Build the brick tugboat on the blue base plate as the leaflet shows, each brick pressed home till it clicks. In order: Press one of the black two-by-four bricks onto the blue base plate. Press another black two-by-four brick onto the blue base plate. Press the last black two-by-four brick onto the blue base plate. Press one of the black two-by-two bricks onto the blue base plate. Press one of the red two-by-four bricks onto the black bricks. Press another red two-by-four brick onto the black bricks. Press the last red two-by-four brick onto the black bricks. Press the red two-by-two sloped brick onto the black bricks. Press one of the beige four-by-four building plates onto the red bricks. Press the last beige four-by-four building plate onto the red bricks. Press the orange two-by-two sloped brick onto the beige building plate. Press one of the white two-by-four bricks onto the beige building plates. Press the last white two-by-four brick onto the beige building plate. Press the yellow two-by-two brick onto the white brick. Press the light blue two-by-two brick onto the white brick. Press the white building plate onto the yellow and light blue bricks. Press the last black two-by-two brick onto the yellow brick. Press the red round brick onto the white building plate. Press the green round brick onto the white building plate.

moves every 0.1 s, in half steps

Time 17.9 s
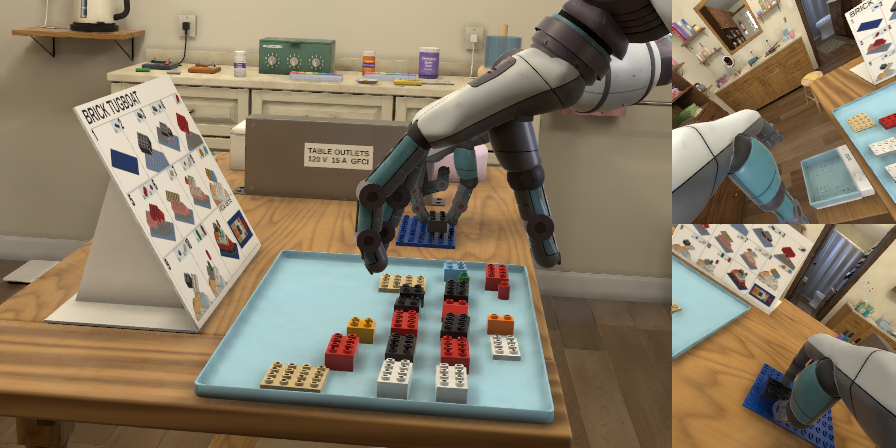C513 R547603700498600500401498512012t521535653i523581654m509555579e679535746 L529561476501600501600499508119t522514652i530370654m506370654e644533407

R499508498501504502500
R499516498500506500500
R499516498
R499510498
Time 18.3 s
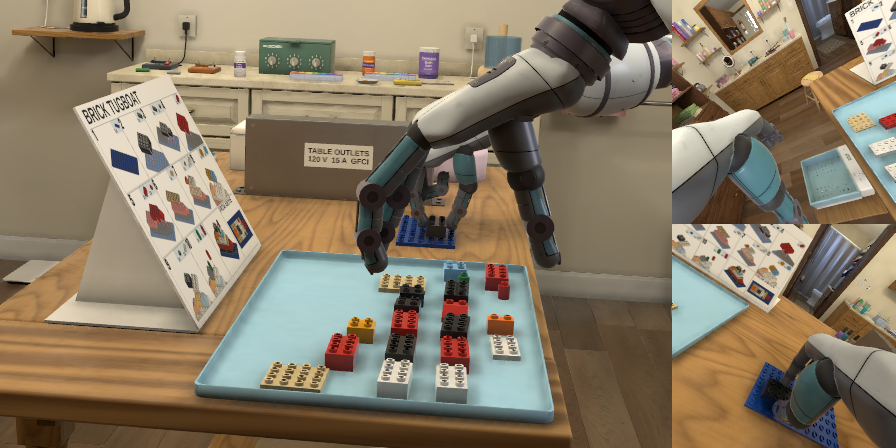C513 R547606700498600500401498514012t521535653i523581654m509555579e678536746 L529561476501600501600499508119t522514652i530370654m506370654e644533407

R500506500
R500506500t504524492
hold
hold
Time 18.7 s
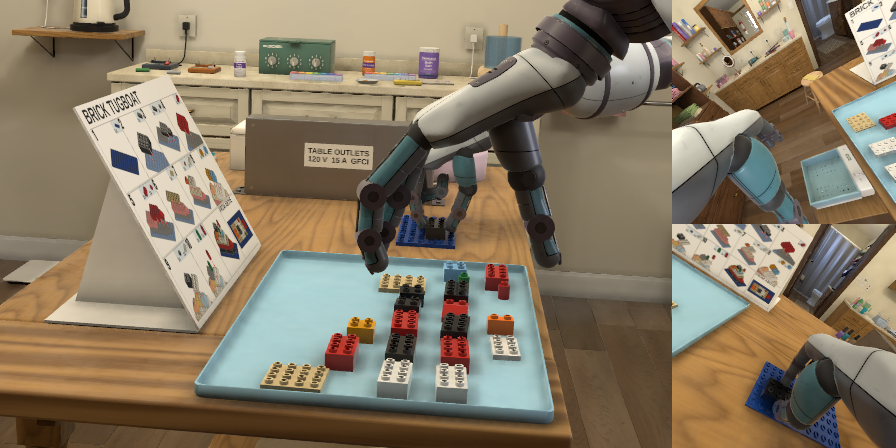C513 R547606700498600500401498514012t521536653i523581654m509555579e678536745 L529561476500600501600499508119t522514652i530370654m506370654e644533407

R502504499501500502500
R504504498
R502504499499500503500
hold
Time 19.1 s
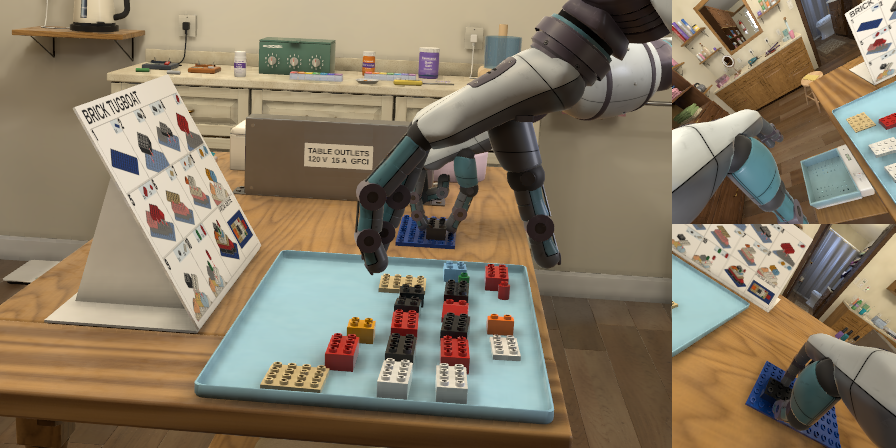C513 R547607700496600500401496514012t521535652i523581654m509555579e679537746 L529561476501600501600499508119t522514652i530370654m506370654e644533407

R500504500
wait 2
R500510500
R500518500
R500524500
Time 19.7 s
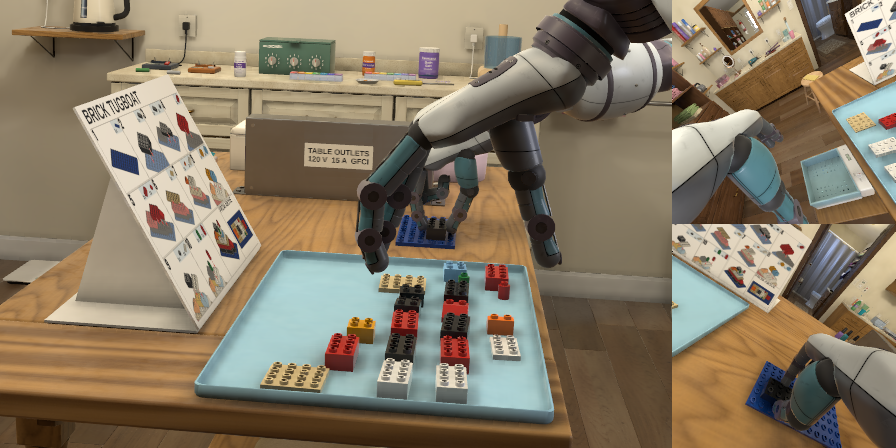C513 R547607700495600500401496514012t521536652i523581654m509555579e679537746 L529561476500600501600500508119t522514652i530370654m506370654e644533408

R500530500
R498536501500500496500
R498538501498500492500
hold
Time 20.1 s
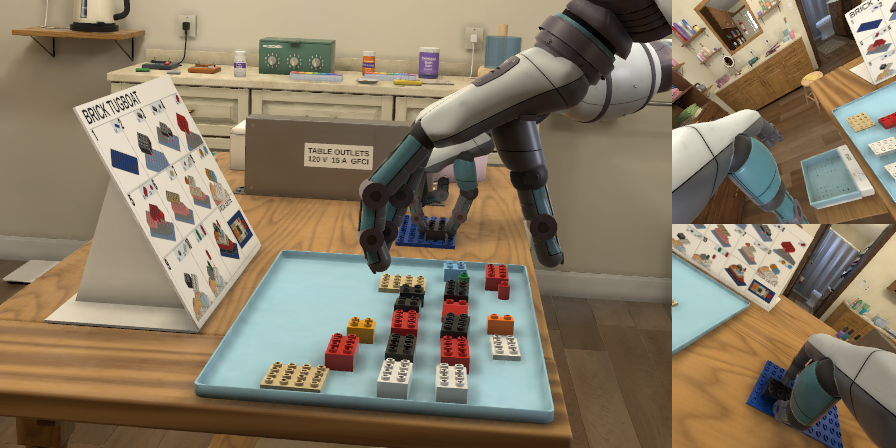C513 R547608700497600499401497514012t521535652i523581654m509555579e678537746 L530561475500600501600500508119t522514652i530370654m506370654e644533408

R501536502
hold
hold
R501526502t502512497i502488497
R500516500t500499500i500499500e497496499
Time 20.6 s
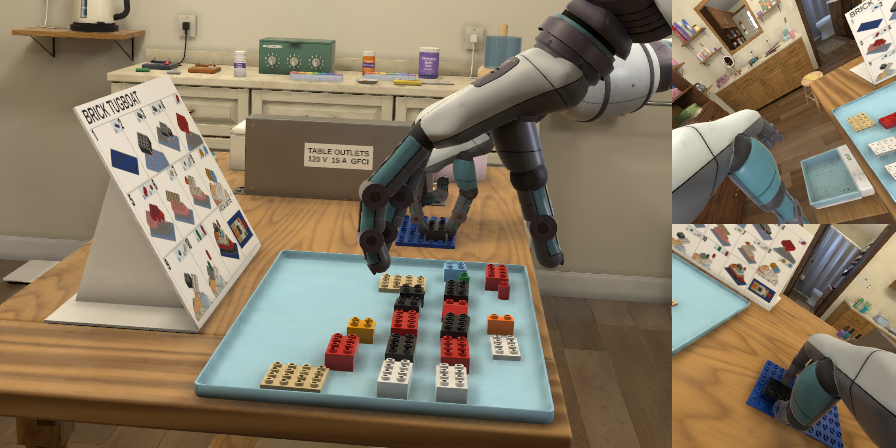C513 R547608700498600499401498514013t521535652i523581654m509555579e678537746 L529561475500600501600500508119t522514652i530370654m506370654e644533407

R500508500i500501500e497492499 Le498500501
R500502500
R502498499t500499500
R500496500i500501500
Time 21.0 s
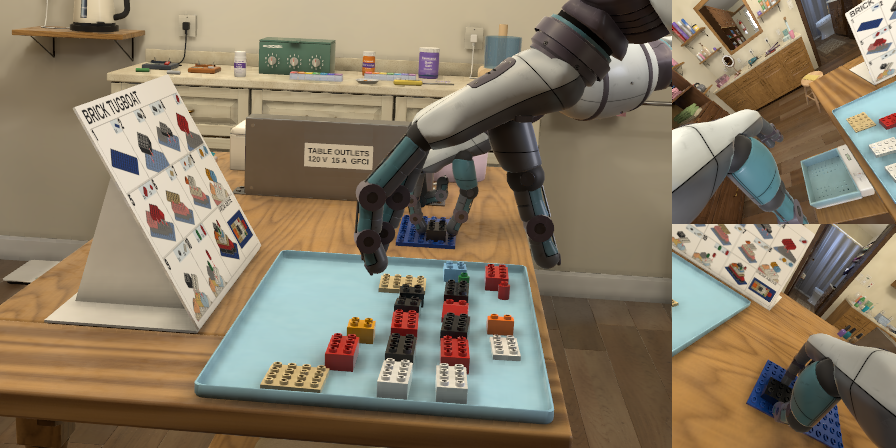C513 R547608700499600499401499514016t520533652i523583654m509555579e678536745 L529561476501600501600499508119t522514652i530370654m506370654e644533407

R500484500t500495500i499504500m500500501
R501468497500498500500t501490501i499510500m500499506
R500454480500486500500t501488501i499512500m500498509
R499450456502472499500t501488501i499512500m500499509
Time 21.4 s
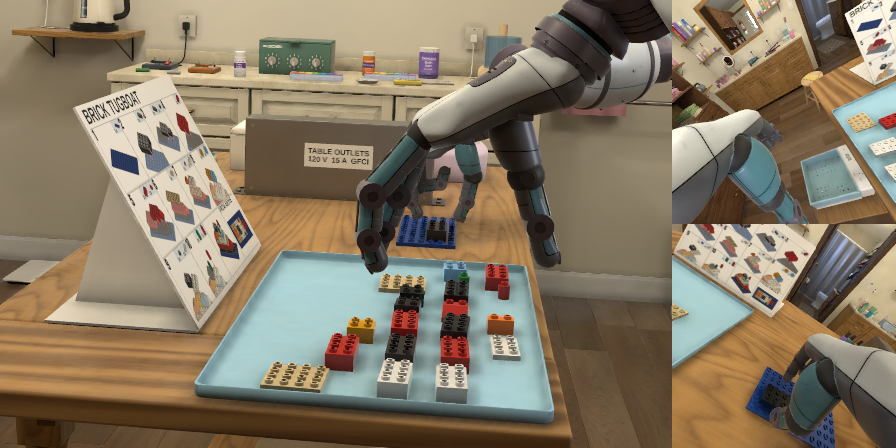C513 R547600697499600499400499507031t521522653i522594655m509554587e678535745 L529561476501600501600499508119t522514652i530370654m506370654e644533407

R500460425502460499500t500489500i499511500m500500507e479482497
R499474401500450500500e464482495
R497482391500446500500i500504500m500501503e455486490
R498488388499446498500e447488490
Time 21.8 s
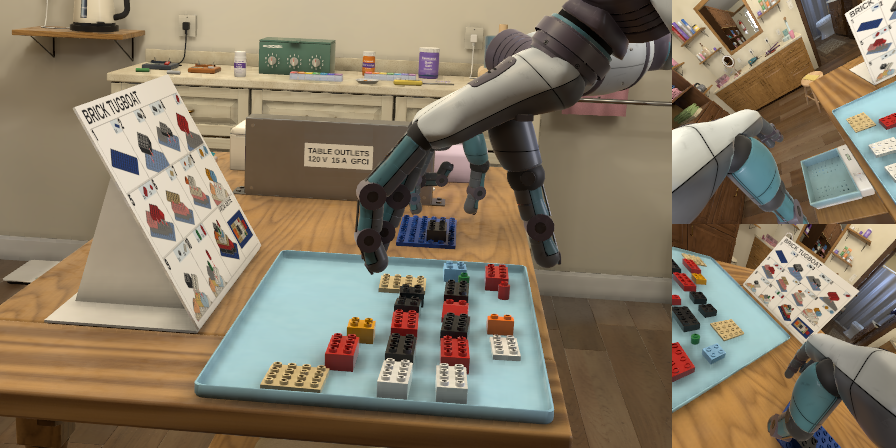C513 R547594676499600500405499470045t521513653i521603655m509554592e672531744 L529561476501600501600499508119t522514652i530370654m506370654e644533407

R498494388497446499500e438490485
R498496388497446499500e434492483
R498498388498446501500e430498478
R498502388498444501500e420502471
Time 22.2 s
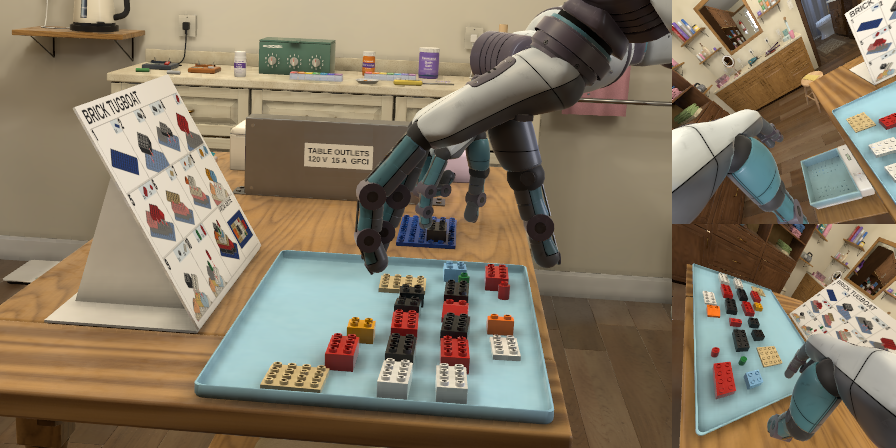C513 R547593651499600500424499435045t521513653i521603655m509555593e657529740 L529561476501600501600499508119t522514652i530370654m506370654e644533407

R497504386499444498500e414508468
R499508385499446498500e411508462
R498510388497446499500e408516455
R499514390497448499500e408520451
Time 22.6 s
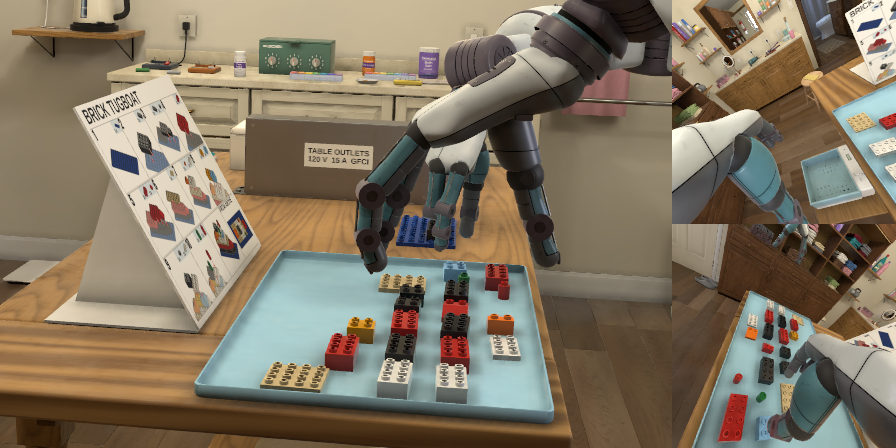C513 R546595627500600499457499410045t521513653i521603655m509555593e638531732 L529561476501600501600499508119t522514652i530370654m506370654e644533407

R498520403499452498500e418522453
R497520419500460500500e430524456
R498524445498470501500e451522466
R501524469498480501500
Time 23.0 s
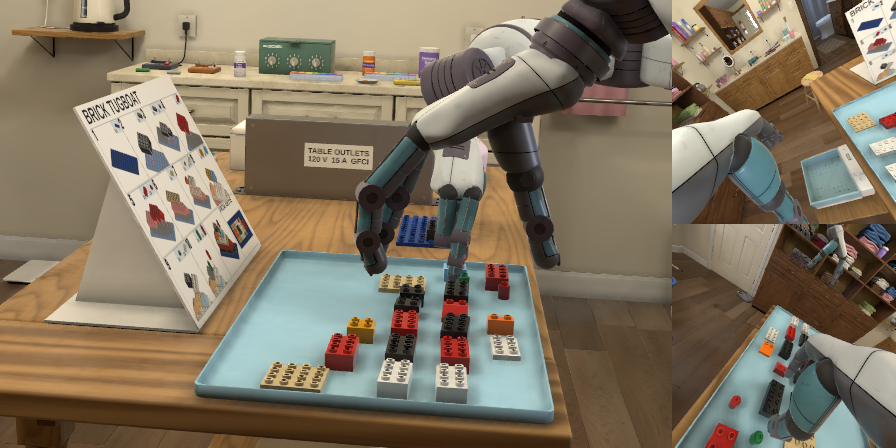C513 R546600611500600499484499401045t521513653i521603655m509555593e622535722 L529561476501600501600499508119t522514652i530370654m506370654e644533407

R501514488500490500500
hold
R500500500
hold
R500502500
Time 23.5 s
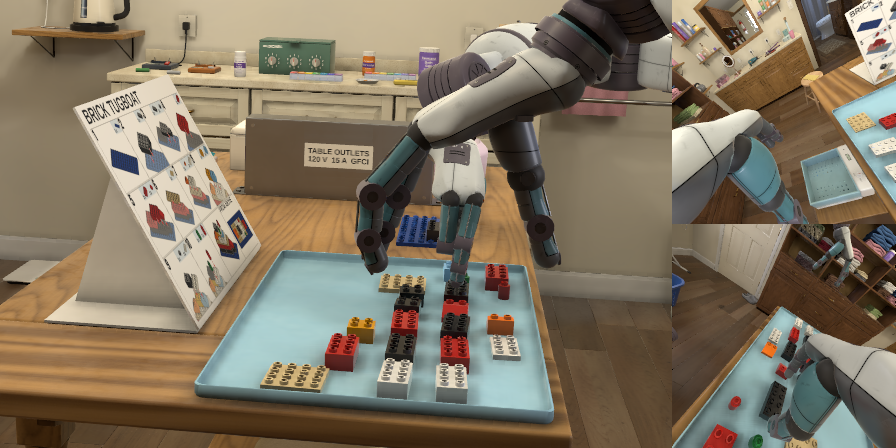C513 R546601610500600499486499401045t521513653i521603655m509555593e621537721 L529561476501600501600499508119t522514652i530370654m506370654e644533407

R500510500
R500520500
R498524501
R498524501
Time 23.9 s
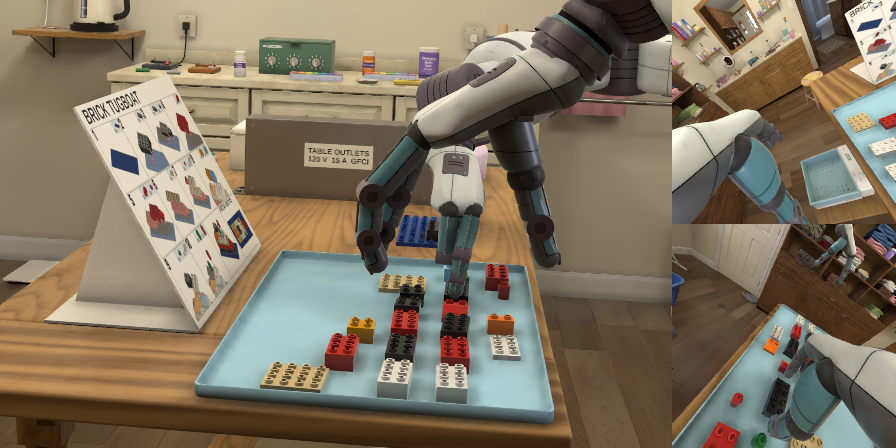C513 R546605611500600499486499401045t521513653i521603655m509555593e620539721 L529561476501600501600499508119t522514652i530370654m506370654e644533407

R500518500
R502514499
hold
hold
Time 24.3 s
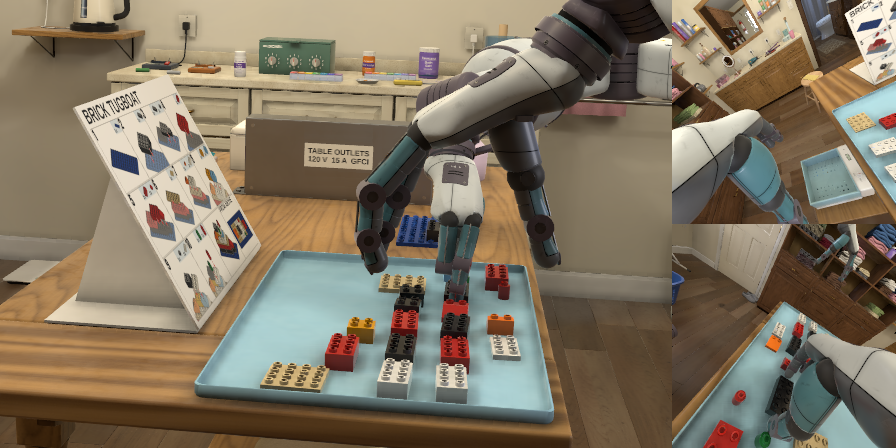C513 R546608610500600499486499401045t521513653i521603655m509555593e620540721 L529561476501600501600499508119t522514652i530370654m506370654e644533407

hold
Rt500505500i500496500
Rt500507500i500495500
Ri500495500
Rt500504500i500495500
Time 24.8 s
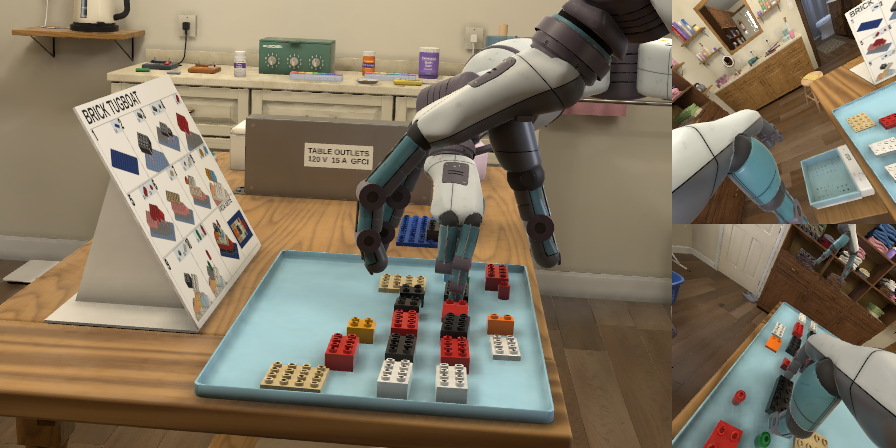C513 R546608610500600499486499401038t521518653i521599655m509555593e620540721 L529561476501600501600499508119t522514652i530370654m506370654e644533407

Rt501505500i501494500m500500499
Rt501516498i502483498m500500496
Rt502528495i504473495
Rt502531494i504471494m500500496
R500494500t502532493i504469493m500500496
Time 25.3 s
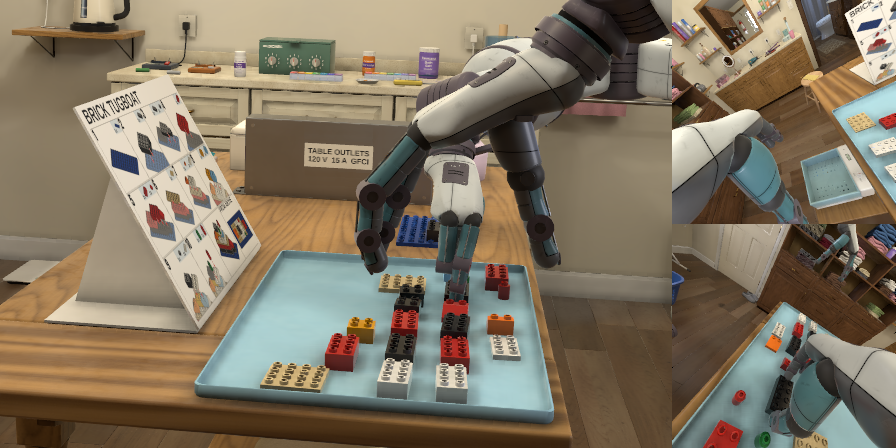C513 R546607610500600499486499401036t521520653i522597654m509555588e620540721 L529561476501600501600499508119t522514652i530370654m506370654e644533407

R500480500m500500496
R499464507m500500496e503480501
R500452518m500500496e513474509
R497450541e524480518
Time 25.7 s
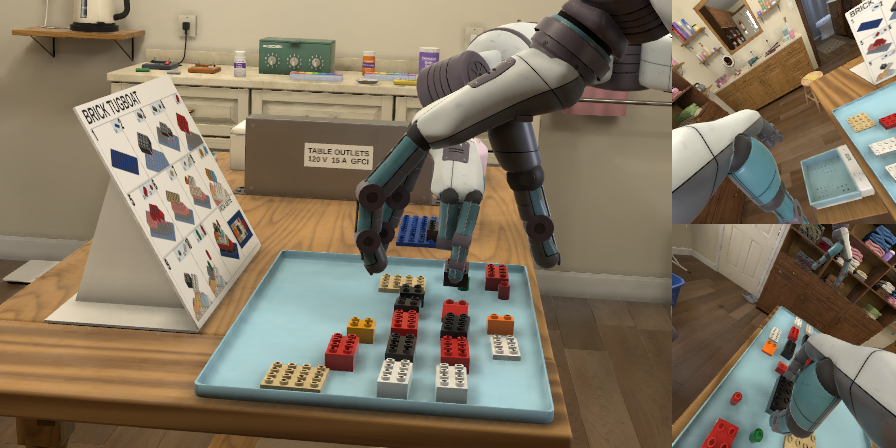C513 R546599613500600499486499401036t521520653i521597654m509555583e622537722 L529561476501600501600499508119t522514652i530370654m506370654e644533407

R494462571500498500500m500500496e537490527
R491474593e543498530
R490480600e546504531
R491490602m500501498e541506527
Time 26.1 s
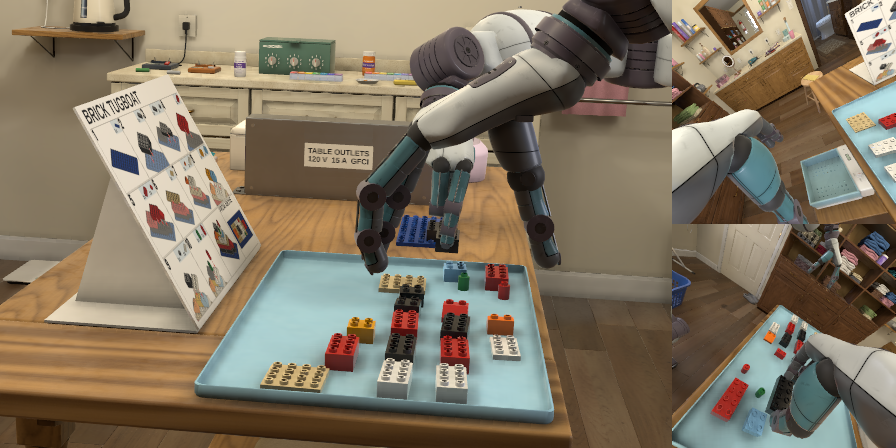C513 R544594633500600499487499401036t521520653i521597654m509555580e631536728 L529561476501600501600499508119t522514652i530370654m506370654e644533407

R493492601e541506525
R491492602e540504523
R491498602e533502518
R491498602e527504514
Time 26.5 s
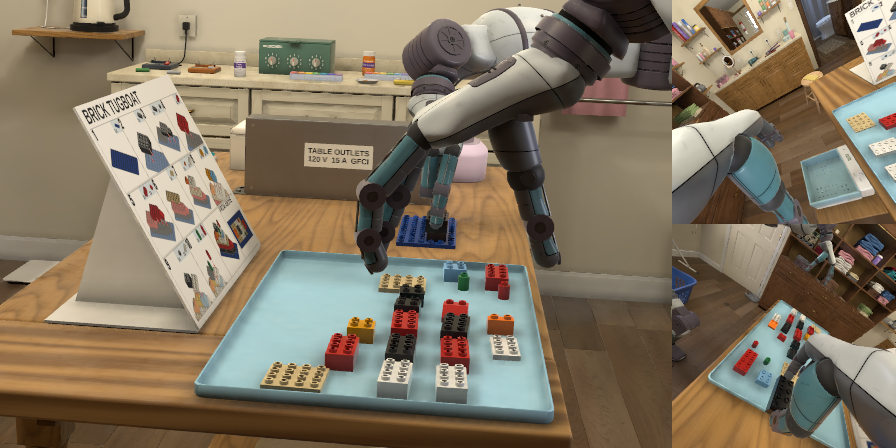C513 R542592656500600499487498401036t521520653i521597654m509556578e640537733 L529561476500600501600500508119t522514652i530370654m506370654e644533407

R491502602e529506515
R491506602499498498500e523504511
R489504603
R490508600502500499500
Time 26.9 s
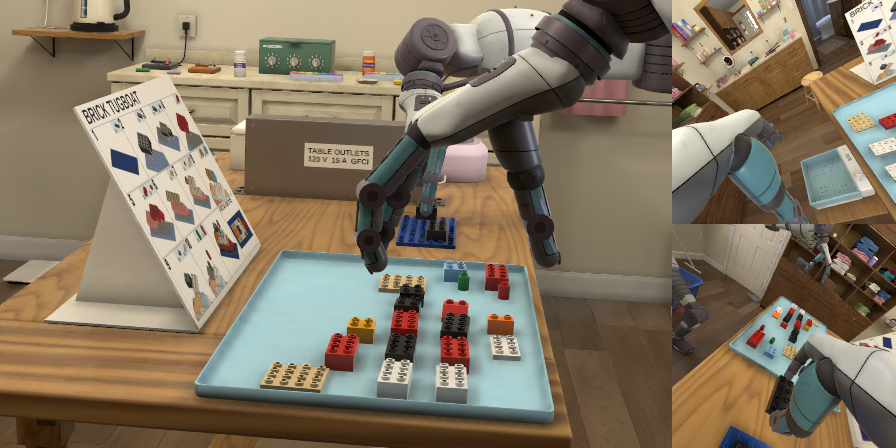C513 R540593678500600497488497401036t521520653i521597654m509556578e645539736 L529561476501600501600499508119t522514652i530370654m506370654e644533407

R492512599
R492516590e504504503
R492520577
R493520556
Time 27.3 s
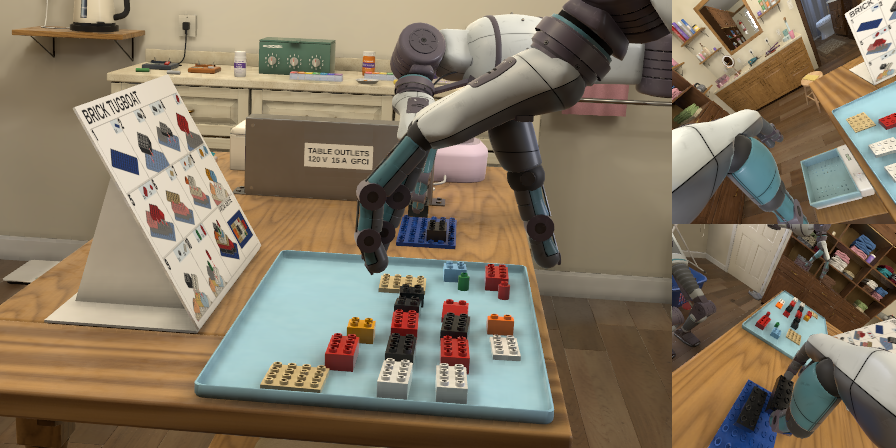C513 R539597697500600498488498401036t521520653i521597654m509556578e647541737 L529561476501600501600499508119t522514652i530370654m506370654e644533407

R497522535
R497518517
hold
hold
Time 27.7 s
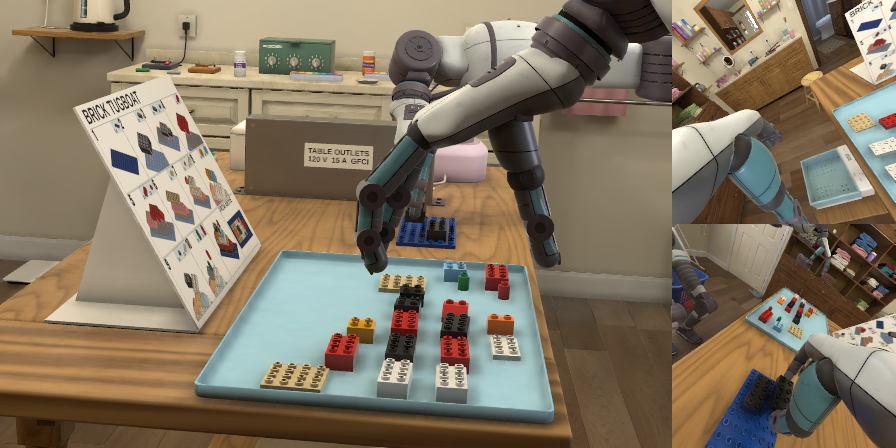C513 R538600700500600498488498401036t521520653i521597654m509556578e647543737 L529561476501600501600499508119t522514652i530370654m506370654e644533407

R500500500
hold
hold
R501504502501498497500
R501510502
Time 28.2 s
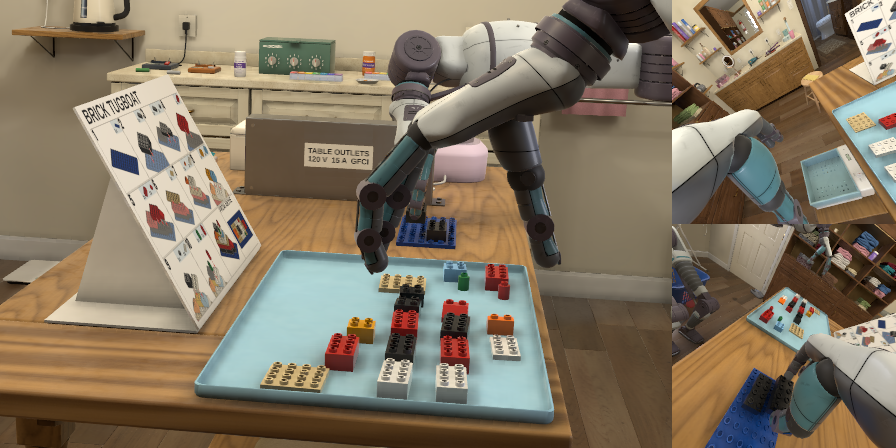C513 R539600700502600499488499401036t521520653i521597654m509556578e647543737 L529561476501600501600499508119t522514652i530370654m506370654e644533407

R500520500501500497500
R502524499e497502499
R504522500e503500501
R504516500
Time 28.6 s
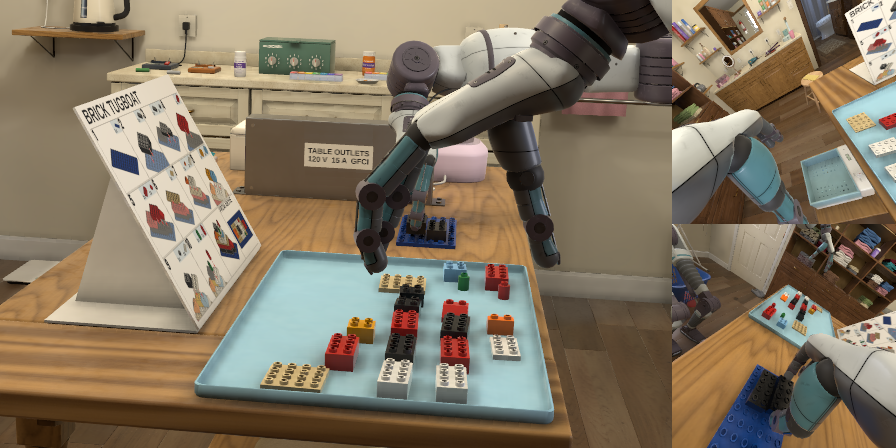C513 R539605700502600499488500401036t521520653i521597654m509556578e646543736 L529561476501600501600499508119t522514652i530370654m506370654e644533407

R503512501
R500508500
R500506500
R500504500
hold
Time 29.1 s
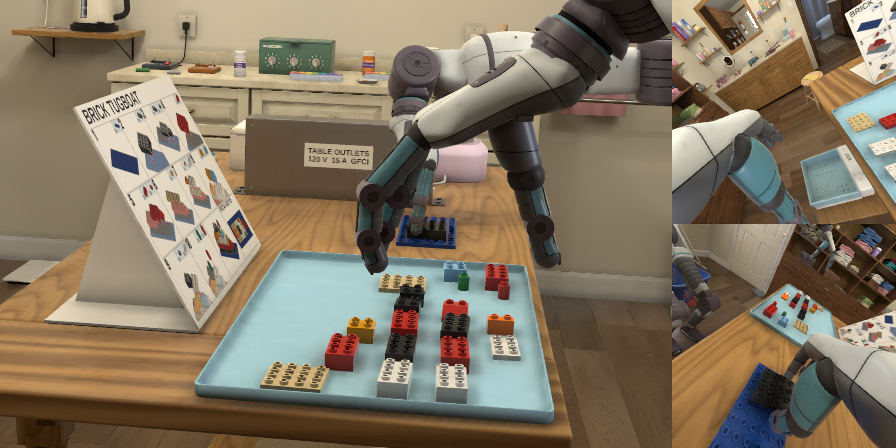C513 R539606700502600499488500401036t521520653i521597654m509556578e647544737 L529561476501600501600499508119t522514652i530370654m506370654e644533407

hold
R499504498
Rt504531494
hold
R500504500
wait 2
R500510500
R500518500
R500524500
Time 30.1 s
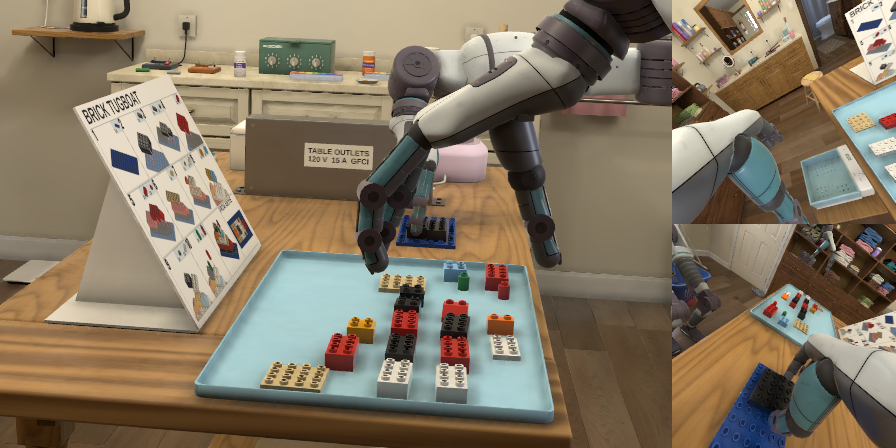C513 R539607700502600499488500401036t521519653i521596654m509556578e647545737 L529561476500600501600499508119t522514652i530370654m506370654e644533407

R501530502
R501536502497500499500
R499536503
R501534502504500498500
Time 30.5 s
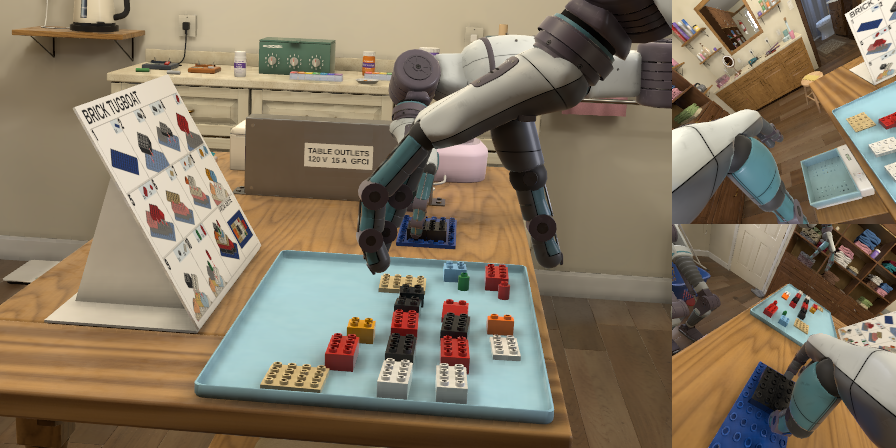C513 R539608700501600499488499401036t521519653i521596654m509556578e647546736 L529561475500600501600500508119t522514652i530370654m506370654e644533407

R500534500508500498500
R500534500505500497500
hold
hold
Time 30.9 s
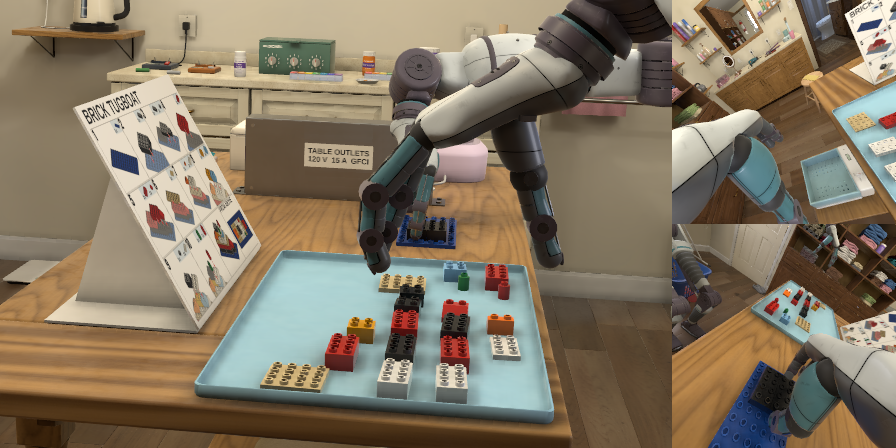C513 R539608700501600502488502401037t522518653i521596654m509556578e647545736 L530561475500600501600500508119t522514652i530370654m506370654e644533407

R500524504t501517498i502485498
R501514502t500499500i500499500e500494500
R501506502i500500501
R501502502i500501500
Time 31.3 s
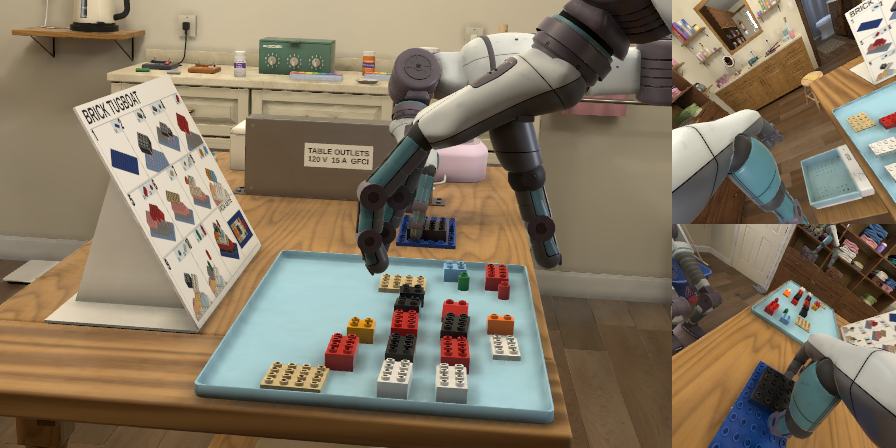C513 R539608700502600502488502401040t521516653i521597654m509556578e647544737 L529561476501600501600499508119t522514652i530370654m506370654e644533407

R501500502t501500500
R501496502t500499500i500500499
R500486500t500495500i500504500m500500501
R500474500t499494500i500507501m500499506
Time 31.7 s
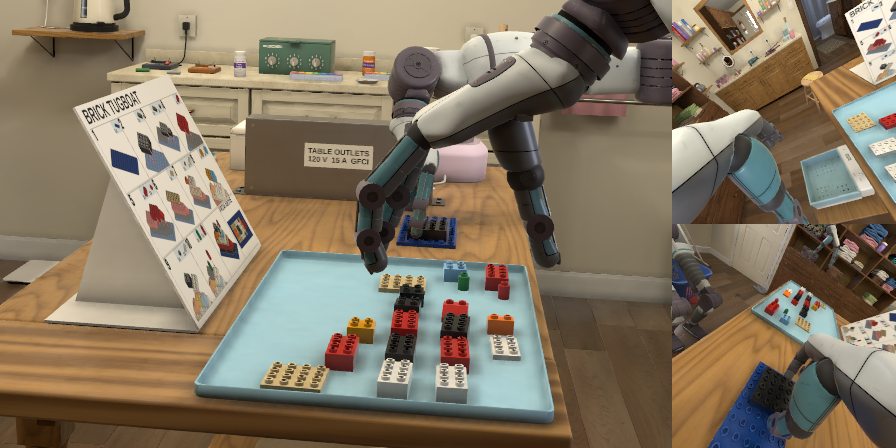C513 R539607700502600502488502401042t522515653i521599654m509556578e647544737 L529561476501600501600499508119t522514652i530370654m506370654e644533407

R500470500t500496500m500499507
R500472500t500499500i501502501m500500507
R500484500i500499500m500500507
Rt500501500i500499500m500500507
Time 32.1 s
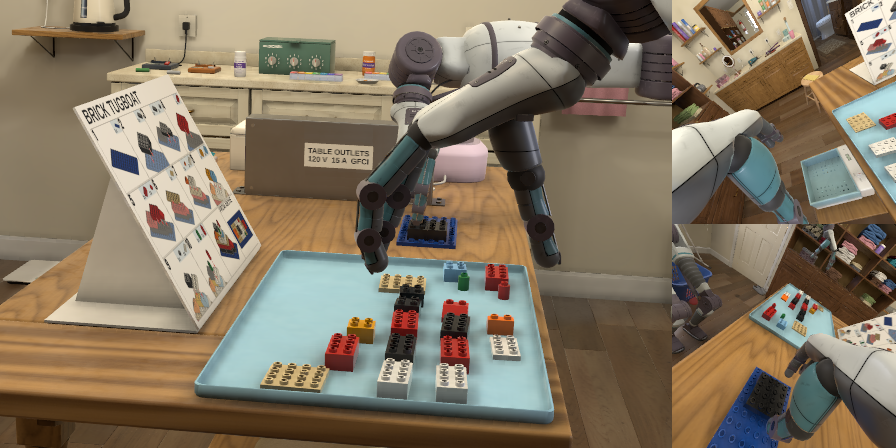C513 R539601700502600502488503401048t521511653i521604655m509555587e647542737 L529561476501600501600499508119t522514652i530370654m506370654e644533407

Rm500499505
hold
R499498498t500502500i500499500
R499490489500506500500t500505500i500495500
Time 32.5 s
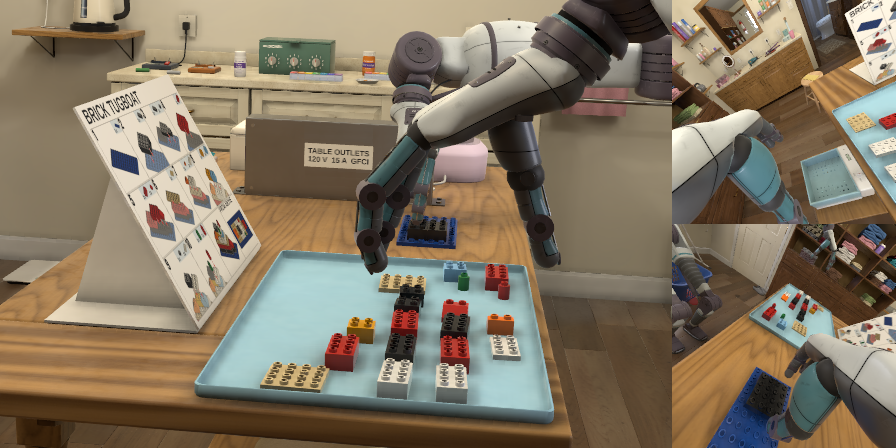C513 R539601700502600502488503401046t521512653i521604655m509554592e647542737 L529561476501600501600499508119t522514652i530370654m506370654e644533407

R500482478500512500500t500508500i500492500
R502478457500518500500t500510500i500490500e512484506
R502478435498524501500t500511500i501489500e514482507
R504480414498532501500t500509500i501495500e517488508
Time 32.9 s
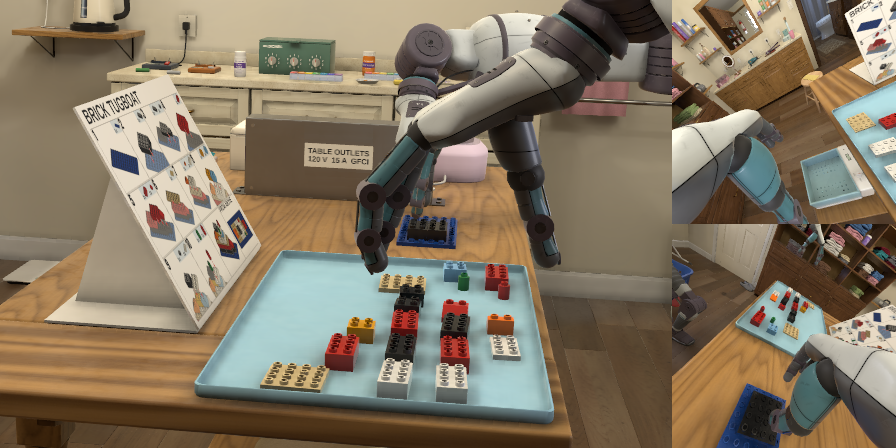C513 R539597691503600502475503403030t521523653i522593655m509554592e649539738 L529561476501600501600499508119t522514652i530370654m506370654e644533407

R502484402498536501500t500502500i501495500e516486506
R503488395498538501500t500502500i500497500e511486504
R502490393497540504500i500496500e502482499
R504496392497540504500t501508499i501491499m500500497e499480498
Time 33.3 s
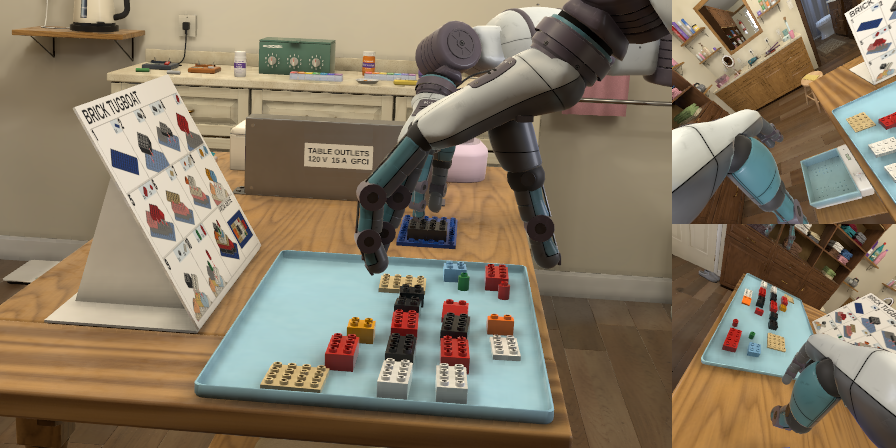C513 R540594669503600502449503414023t521527653i522588655m509554592e651536738 L529561476501600501600499508119t522514652i530370654m506370654e644533407

R503494390497538504500t500502500i500499500m500500501e485474492
R503498390496538502500i500502500e473474486
R501496391497540504500e467472482
R504500392499540503500e458470476
